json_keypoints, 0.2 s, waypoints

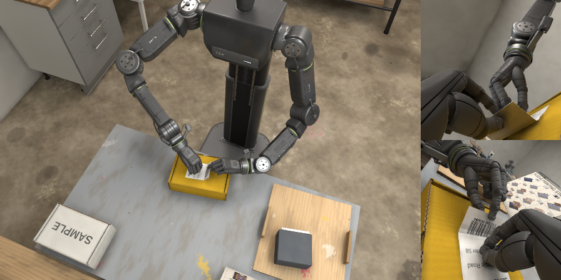R 509 4 945, 10 24 -97, 38 89 26, 0, tips 12 41 103, 18 45 105, 3 41 104, -10 42 102, -23 44 92. L 498 58 968, 43 -76 -48, -28 39 -88, 0, tips 13 -30 105, 15 -46 105, 5 -38 53, -8 -36 47, -18 -35 43. Base. Camera 1016 302 2109, -48 -22 -85, -40 91 -1
{"right": {"points": [496.4, -24.4, 1061.0, 505.0, -4.4, 942.6, 512.6, 13.4, 947.8], "thumb": [12.1, 40.9, 102.6], "index": [18.4, 44.8, 105.4], "middle": [2.8, 40.9, 104.3], "ring": [-10.3, 42.0, 102.0], "little": [-23.0, 43.5, 92.1]}, "left": {"points": [446.2, 148.9, 1025.8, 495.6, 61.5, 959.3, 501.2, 53.6, 976.8], "thumb": [12.7, -30.0, 104.6], "index": [14.9, -46.1, 104.6], "middle": [5.3, -37.8, 52.8], "ring": [-8.1, -35.6, 47.2], "little": [-18.4, -34.9, 42.6]}, "base": [0.0, 0.0, 0.000]}

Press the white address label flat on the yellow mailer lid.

{"right": {"points": [496.4, -24.9, 1058.3, 504.8, -5.3, 939.7, 512.4, 12.5, 944.9], "thumb": [15.1, 54.9, 96.6], "index": [16.4, 33.8, 101.4], "middle": [3.3, 37.5, 103.0], "ring": [-10.0, 42.1, 101.7], "little": [-23.1, 44.3, 92.1]}, "left": {"points": [446.3, 149.0, 1025.8, 494.5, 63.1, 956.0, 502.3, 52.4, 979.9], "thumb": [12.7, -24.0, 103.6], "index": [13.9, -52.0, 104.6], "middle": [5.2, -36.8, 58.8], "ring": [-8.1, -34.6, 50.2], "little": [-18.3, -33.9, 44.6]}, "base": [0.1, 0.1, 0.000]}
